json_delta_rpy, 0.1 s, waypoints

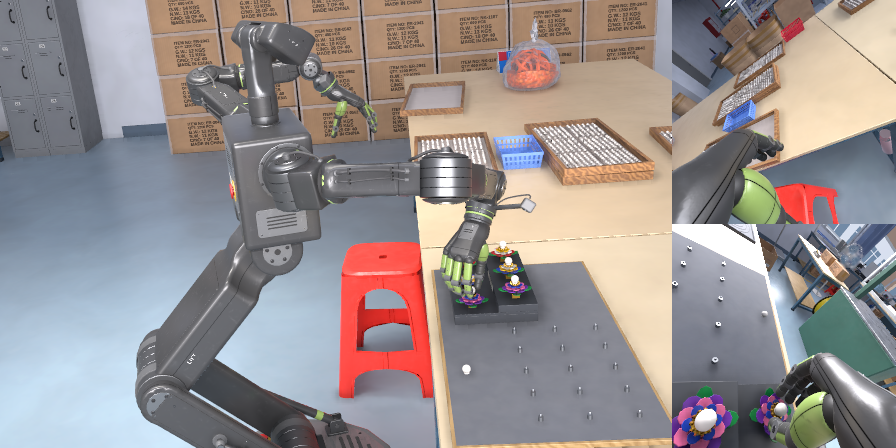R 382 -278 73, 0 0 -100, -77 -64 0, 24, tips 15 27 124, 21 67 125, 4 67 125, -13 67 122, -27 69 109. L 315 457 253, 0 0 -100, -100 0 0, 96, tips 15 12 123, 21 -106 124, 4 -106 125, -13 -107 122, -28 -104 102. Base. Camera -153 -1725 815, 17 92 -35, 97 -21 -9

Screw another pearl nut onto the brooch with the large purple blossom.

{"right": {"position": {"x": 0.4, "y": 1.1, "z": -0.4}, "rotation": {"roll": -0.1, "pitch": 0.1, "yaw": 27.5}, "grip": 0.26, "thumb": {"thumb_x": 0.1, "thumb_y": 0.0, "thumb_z": 0.0}, "index": {"index_x": 0.0, "index_y": 0.6, "index_z": -0.1}, "middle": {"middle_x": 0.0, "middle_y": 0.4, "middle_z": -0.1}, "ring": {"ring_x": 0.0, "ring_y": -0.5, "ring_z": 0.0}, "little": {"little_x": 0.1, "little_y": 0.6, "little_z": 0.0}}, "left": {"position": {"x": -0.8, "y": -0.6, "z": 0.3}}, "base": {"forward": 0.1, "left": 0.4, "turn_left": 0.0}}
